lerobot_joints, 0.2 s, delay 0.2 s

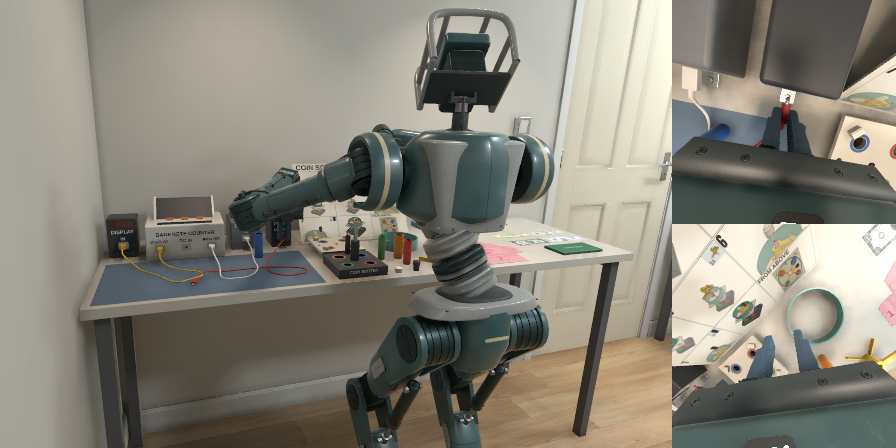R joints 95 13 -85 91 -100 100 -74, 483 -18 184, 23 -13 -96, -49 -87 0, 28. L joints 49 54 -48 100 59 -87 35, 511 314 48, 26 0 -96, 0 -100 0, 10. Torso joints 328. Base. Camera -909 644 460, 91 -33 -24, -33 -94 3
{"right_j1.pos": 95.2, "right_j2.pos": 13.1, "right_j3.pos": -85.2, "right_j4.pos": 90.8, "right_j5.pos": -99.6, "right_j6.pos": 100.1, "right_j7.pos": -74.2, "right_grip.pos": 25, "left_j1.pos": 48.8, "left_j2.pos": 54.2, "left_j3.pos": -48.4, "left_j4.pos": 100.4, "left_j5.pos": 59.4, "left_j6.pos": -87.4, "left_j7.pos": 35.3, "left_grip.pos": 9, "t1.pos": 327.9, "forward.pos": 0.0, "left.pos": 0.0, "turn_left.pos": 0.0}

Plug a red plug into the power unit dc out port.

{"right_j1.pos": 95.2, "right_j2.pos": 13.1, "right_j3.pos": -85.2, "right_j4.pos": 90.8, "right_j5.pos": -99.6, "right_j6.pos": 100.1, "right_j7.pos": -74.2, "right_grip.pos": 25, "left_j1.pos": 49.3, "left_j2.pos": 53.2, "left_j3.pos": -48.6, "left_j4.pos": 99.4, "left_j5.pos": 59.1, "left_j6.pos": -87.7, "left_j7.pos": 35.2, "left_grip.pos": 0, "t1.pos": 327.9, "forward.pos": 0.0, "left.pos": 0.0, "turn_left.pos": 0.0}
